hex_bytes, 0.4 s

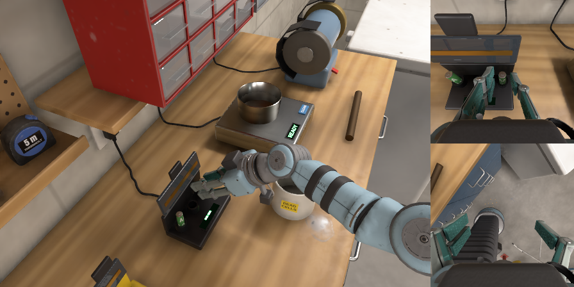R 706 407 815, 0 100 0, 95 0 31, 120. L -48 589 481, -68 65 34, 45 0 89, 32. Camera 653, -3 70 72, 100 5 0

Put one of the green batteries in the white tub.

8007FF8008008008000008007FF800800800800FF6
